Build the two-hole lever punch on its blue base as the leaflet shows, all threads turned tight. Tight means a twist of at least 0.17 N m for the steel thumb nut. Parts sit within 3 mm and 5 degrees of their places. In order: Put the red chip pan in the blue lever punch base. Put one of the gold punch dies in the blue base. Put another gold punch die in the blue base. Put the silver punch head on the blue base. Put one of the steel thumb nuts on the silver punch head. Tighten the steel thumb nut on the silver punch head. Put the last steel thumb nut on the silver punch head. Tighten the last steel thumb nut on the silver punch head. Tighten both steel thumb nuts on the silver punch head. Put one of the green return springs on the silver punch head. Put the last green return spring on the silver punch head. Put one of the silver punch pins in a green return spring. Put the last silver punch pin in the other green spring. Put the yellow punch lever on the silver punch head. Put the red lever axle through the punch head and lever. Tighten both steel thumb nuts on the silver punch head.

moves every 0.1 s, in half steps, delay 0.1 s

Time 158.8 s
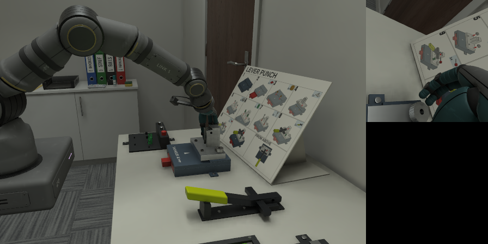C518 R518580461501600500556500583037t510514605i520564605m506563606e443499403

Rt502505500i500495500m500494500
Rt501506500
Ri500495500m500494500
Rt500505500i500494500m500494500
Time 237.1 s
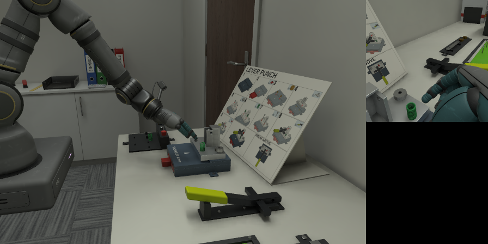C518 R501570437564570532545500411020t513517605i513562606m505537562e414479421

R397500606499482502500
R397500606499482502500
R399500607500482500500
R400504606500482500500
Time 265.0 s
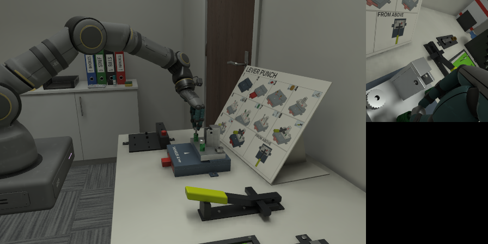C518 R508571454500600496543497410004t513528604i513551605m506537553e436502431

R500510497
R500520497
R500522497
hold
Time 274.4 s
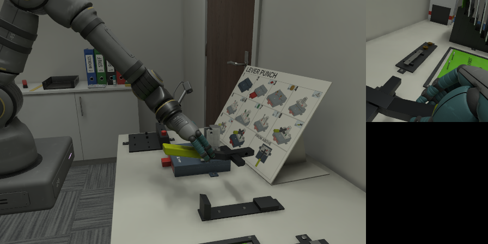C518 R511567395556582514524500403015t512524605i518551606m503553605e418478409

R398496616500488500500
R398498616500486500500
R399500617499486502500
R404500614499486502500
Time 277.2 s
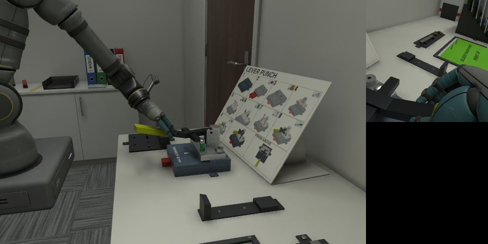C518 R488568433552583518532500405015t512524604i518551606m504553605e409476415

R499496512501512498500
R495496524501524498500
R494496535501534498500
R496498537500536500500
R506498529500528500500
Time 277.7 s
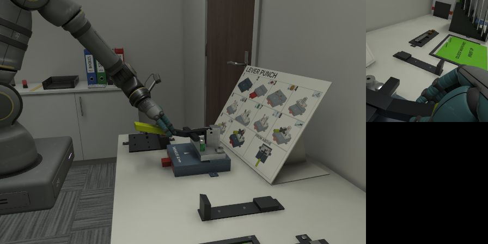C518 R488568436554583513523500403015t512524604i518551606m504553605e411477418

R517498522500520500500
R528498512e520516524
R531498508
R529500504
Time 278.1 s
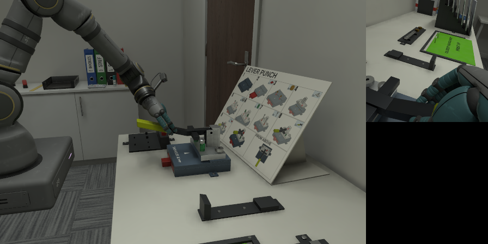C518 R490568440556583506510500401015t513524605i518551606m504553605e415480422

R522502503
hold
hold
hold
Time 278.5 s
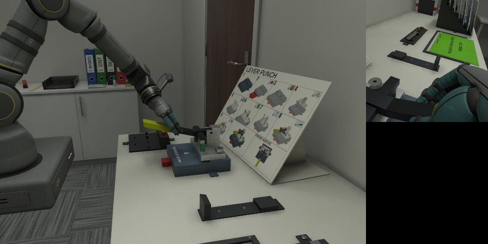C518 R494569441556583505509500400015t513524605i518551606m504553605e417482424

Rt506519494
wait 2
R501500498t503510498i499493498m500497499
Rt499500500i500499500m500499500
Rt500499500i500501500m500501500
Rt500499500i500502500m500502500
Rt501498500i500502500m500503500
Rt501498500i500503500m500503500
R501500498t501492500i500510500m500508500
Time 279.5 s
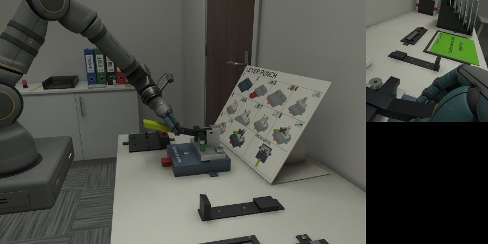C518 R494569441556583506510500400020t512522605i518553606m504555606e417482425

Ri500510499m500508499
Rt500495499
Rm499503500
hold
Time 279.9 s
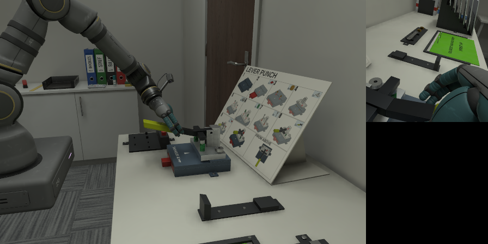C518 R494569441556583505509500400034t513516605i518562606m504562605e418482425

hold
R494486498
R483464496
R475444497
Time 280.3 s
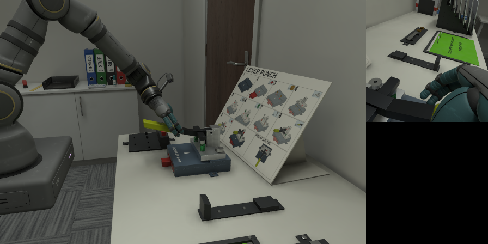C518 R494568441556583505509500400036t513515604i518564605m503564605e417482424

R472438495
R478450497
R487470498
hold
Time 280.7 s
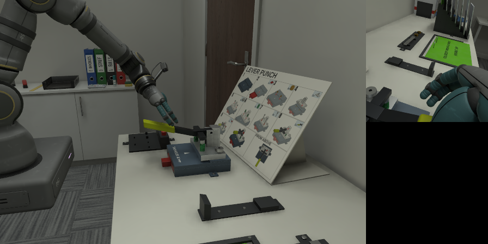C518 R489560441556583506510500400036t513515604i518564605m503564605e412478420

hold
R501498498
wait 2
Rt499497501i499503501m500496498
Rt500490502i498512502m501485490
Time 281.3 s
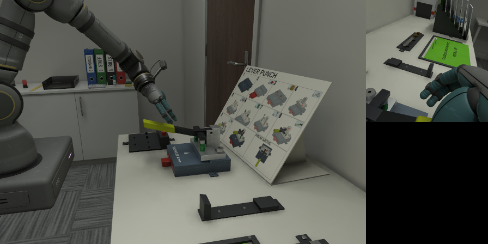C518 R489559441556583505509500400036t513515604i518564605m503564605e411477420

Rt500481501i496518501m501475473
Rt500478498i495519498m502478465
Ri497514497m501487471
Rt500491498m501496482
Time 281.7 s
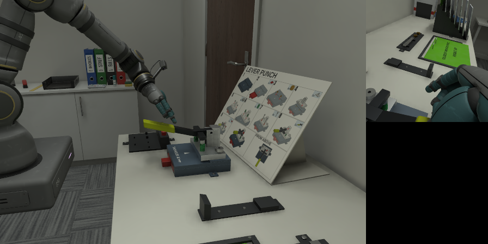C518 R489559441556583505509500400053t513496605i514584606m504538576e411477420

hold
Rm500500496
Rm500500498
hold
R502498501498496499500
R507498507497490498500
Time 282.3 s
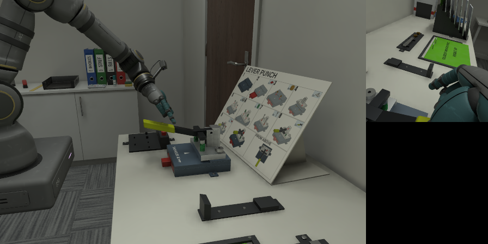C518 R489559441556583505509500400060t513490603i513589604m505536563e411477420

R513494519493480493500
R520490534491468489500e490502510
R525486552486454482500e485502514
R523484571482438480500e480500518
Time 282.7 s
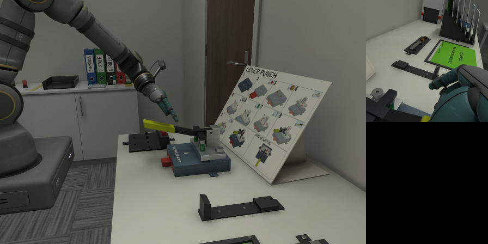C518 R490558442557582507515498401060t513490603i513589604m505536563e411477420

R520484593478424479500e479500519
R507486615473412479500e475500521
R489490637468400480500e471500524
R463500653463388483500e467500523
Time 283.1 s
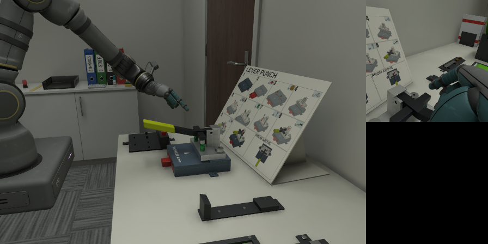C518 R494555456561577521551483415060t513490603i513589604m505536563e408478423

R434514662456380486500e462500522
R406528664453374491500e461500521
R395536658456378496500e463504525
R394542646462386505500e468508528
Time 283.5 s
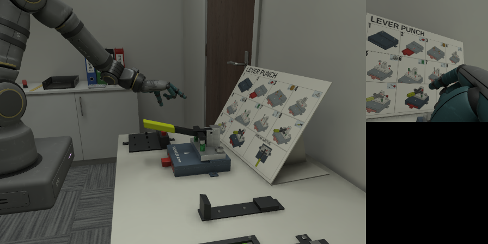C518 R486556482549579538586463465060t513490603i513589604m505536563e402478427

R400548623464398513500e471512534
R409554590456412518500e473514535
R420560551443424518500e473516535
R435560512432440513500
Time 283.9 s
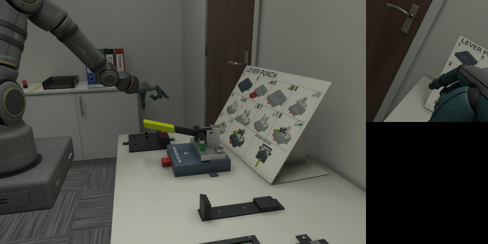C518 R469564503521589541590466527060t513490603i513589604m505536563e397479432

R457552477423454504500e469516530
R482536453419468494500e466516527
R507518439418480484500e466516527
R524498431421490473500e464518526
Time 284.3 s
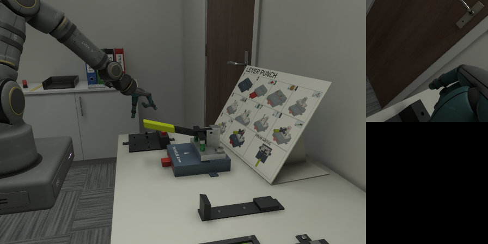C518 R460573502508599509579488561060t513490603i513589604m505536563e392482437

R535482434425494464500e464520526
R541468443432498457500e463522525
R540458455441500455500e465522524
R537452465452500456500e468520521
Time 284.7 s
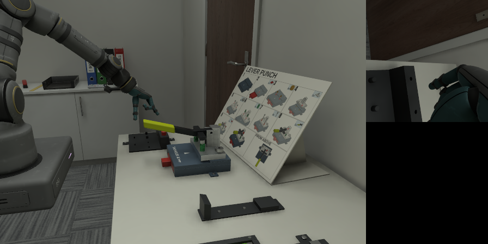C518 R464572491524592469575502566060t513490603i513589604m505536563e387485441

R531450478463500462500e473518517
R524456483473500469500e478514514
R517468490483500478500
R510482497489500487500
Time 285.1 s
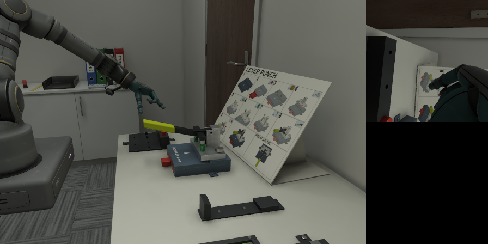C518 R470564486542575450575501566060t513490603i513589604m505536563e383487444

R505492496
hold
R501498498
hold
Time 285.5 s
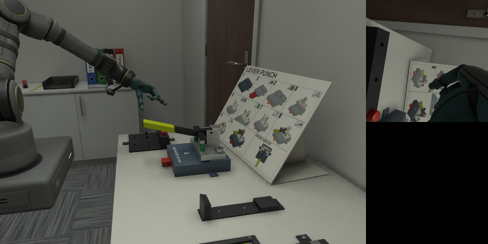C518 R471562485546570446575500566060t513490603i513589604m505536563e381488445

hold
R507522490t500504501i499496501
R513544485t500509501i499490501
R519564477t500512501i500489501
R522570476t500513500i500488500
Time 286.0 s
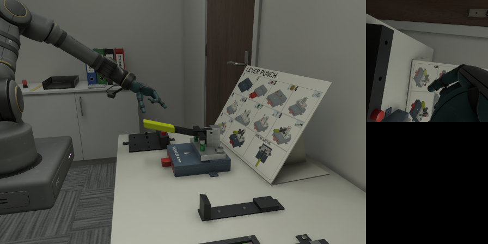C518 R472564484546570446575500566055t513493604i513584605m505536563e381489446

R519564477t500511500i500488500
R517552480t500512500i500487500
R511534488i500491500
Rt500507500i500496500m500500499
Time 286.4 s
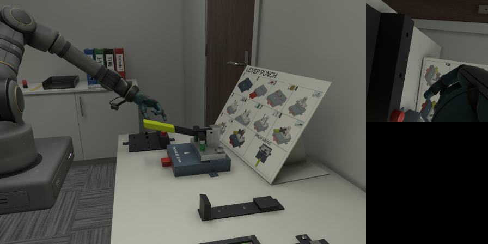C518 R475575481546570446575500566030t513509605i513567605m505536563e381495451

Rt500499500i500499500
Rt500502500i500497500
Rt500503500
Ri500497500
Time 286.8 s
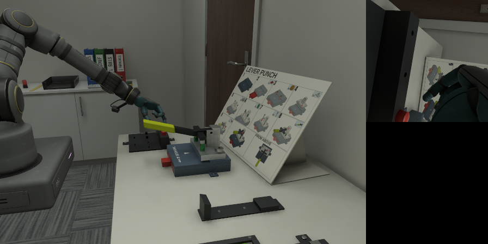C518 R475577481546570446575500566025t513512605i513564605m505536562e381497452

Rt500504500i500496500
R506508492t500502500i500499500m500500501
R514522483503500500500t500505499i500495499m500501500
R522534476t500501500i500501500m500500501
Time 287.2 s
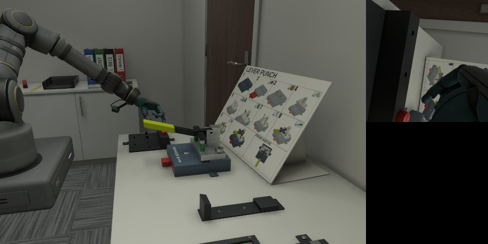C518 R476577480546570446575500566019t513516605i513561605m505536562e381497452

R524538473
R521530478
R513518485
hold
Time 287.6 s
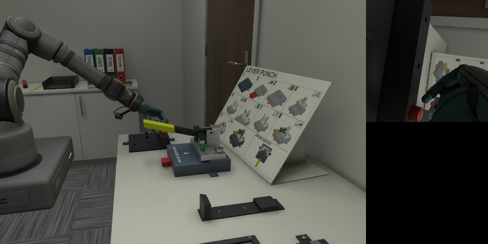C518 R479583477546571447576500565019t513517605i513561605m505536563e381501456

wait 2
R501500498
Rt500503500i500498500
Rt500505500i500495500
Rt500505500
Rt500505500i500495500
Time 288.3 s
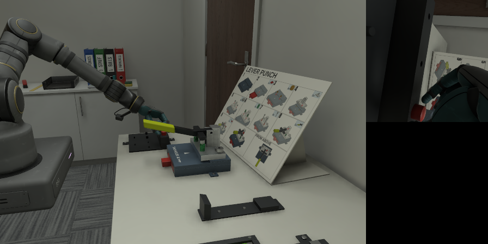C518 R479583476547571447575499566016t513519605i513560605m505536563e381502456

Rt500505500i500495500
Ri500495500
Rt500504500i500495500
Rt500505500i500495500
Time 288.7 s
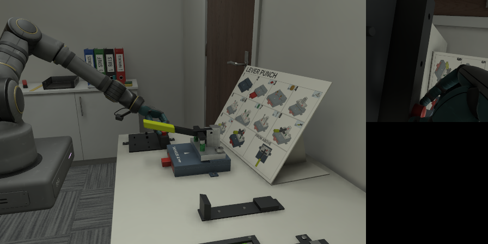C518 R479583476547571447575499566009t513524605i513555605m505536563e381502456

Rt500503499i500497499m500500499
Rt500508497i501492497m500500498
Rt501513495i502487495m500500497
hold
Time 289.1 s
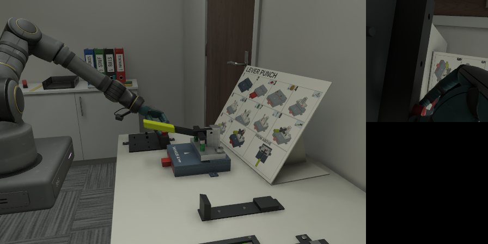C518 R479583476547571447575499566006t513526605i513552605m505536562e381502456

R501494498t501514496m500500497
R501466498t501513496i502487496m500500497
R502432497
R505404493503500502500m500500497
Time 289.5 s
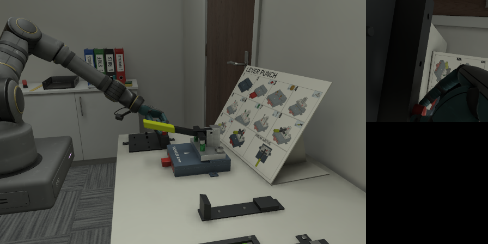C518 R479582476547571447575499566005t513527604i513552605m505536559e381501456

R509396487505504506500t501511497i502489497
R520416475514510515500t501510497i502491497m500500497
R534444463523518523500t501508498i502492498
R544472452531524529500t501507498i501493498m500500498
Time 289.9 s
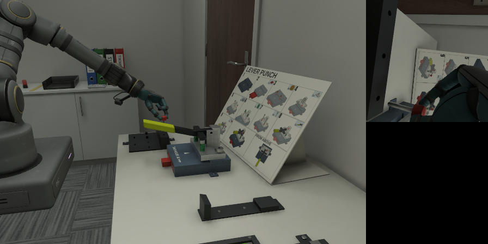C518 R480568475544574448576500565005t513527604i513552605m505537556e385489446

R547486448534526532500t500506498i500495498m500501499
R547492448534526532500
R547494448534524532500
R548496446534524532500t501506499m500500501
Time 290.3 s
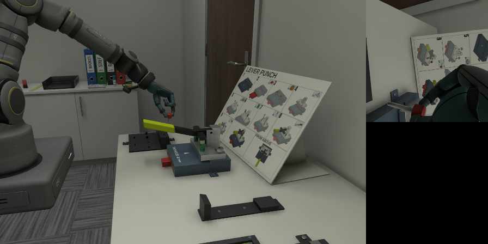C518 R485565469527585456583502555006t513526604i513552605m505537554e397482436

R548496446536526533500
R548496446536526533500
R548496446536526533500
R548496446536526533500
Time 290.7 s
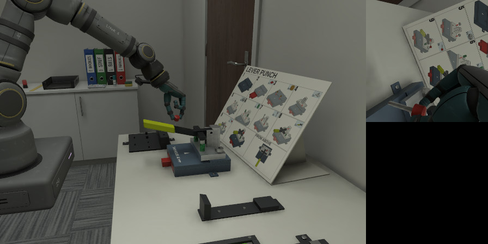C518 R493565460504596472590509543006t513526604i513552605m505537555e407479428

R548498443536526533500
R548500443536526533500
R548500443536524533500
R547500445536524533500
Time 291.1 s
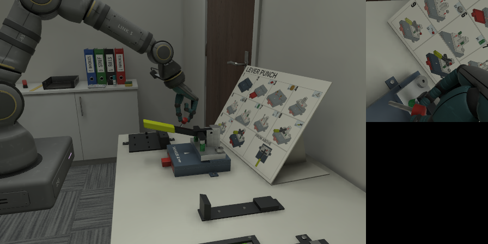C518 R499565453484598491593518533006t513526605i513553605m505537555e417481421

R547500445536526533500
R547502445536526533500
R547502445534526532500
R545502444534526532500
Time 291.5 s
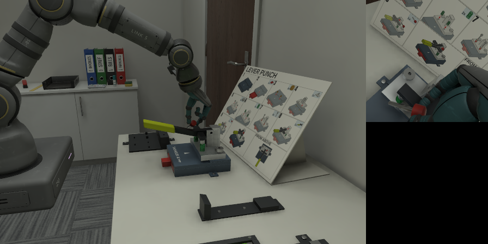C518 R506565445467594513592529524006t513526605i513553605m505537555e426484416

R545502444534526532500
R545504444536526533500
R545504444536526533500
R544504445536526533500
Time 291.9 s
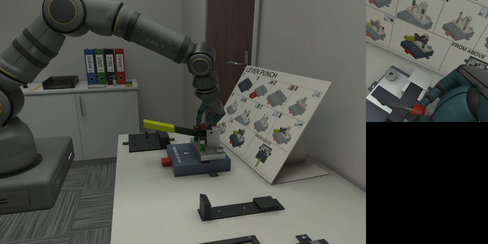C518 R513565437455582535589541518006t513526605i513553605m505537555e436491410

R541506446534524532500
R536516452529522528500
R531528460525518523500t501507498i501493498
R518540478517512514500t501506498i501494498
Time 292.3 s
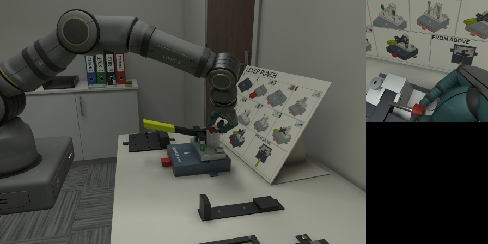C518 R519565429448565555583553515006t513526605i513553605m505537555e445502403

R509546494
R502536501i501494499
R500522503502502501500
R500508500
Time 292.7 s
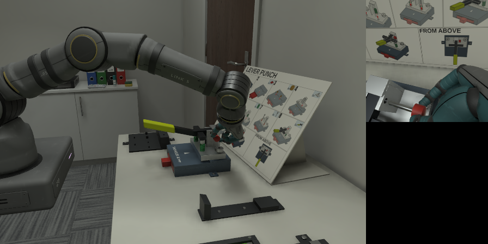C518 R521571427447558562580557515006t513526604i513553605m505537555e449510399

hold
hold
R498496503498502499500
R497494508498504499500
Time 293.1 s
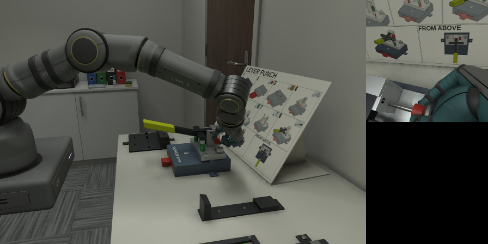C518 R521572427447557563580558515006t513527604i513553606m505537555e449510399

R495492514
R496494517
R497496518
R497500518
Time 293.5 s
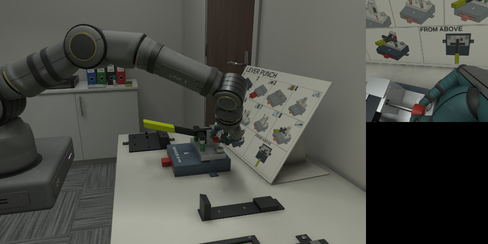C518 R521572429449558563581557513006t513527604i513553606m505537555e448508400

hold
hold
hold
R500498500
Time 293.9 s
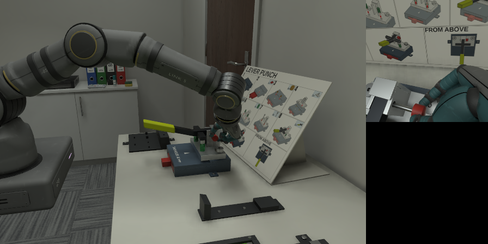C518 R521572431449558563581557513006t513527604i513553606m505537555e448507401

hold
R500498500
hold
hold
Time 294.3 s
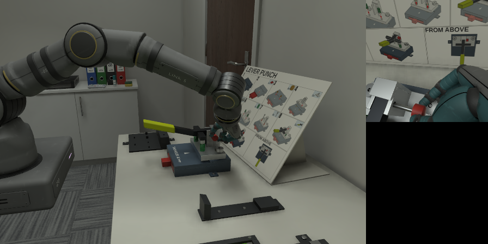C518 R521572431449558563581557513006t513527604i513553606m505537555e448507401

R499498509
R496498517
R495500524
R495500528
